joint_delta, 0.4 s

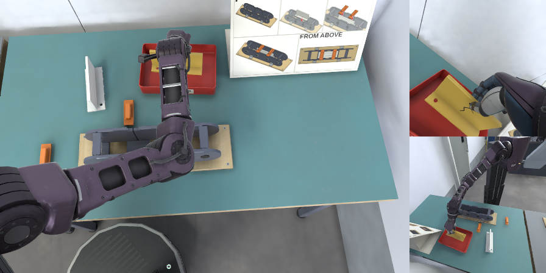R joints -19 47 39 74 42 -49 10, 307 -649 139, 6 -6 -100, 70 -71 8, 3, tips 13 32 104, 20 48 105, 5 47 105, -8 36 47, -18 35 42. Torso joints 860. Base. Camera -172 -326 1006, 25 -23 -94, -68 -73 -1

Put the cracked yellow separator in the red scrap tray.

R537491455447477534490497t502513495i499494498m499493496r500500501l501499501 B500500500
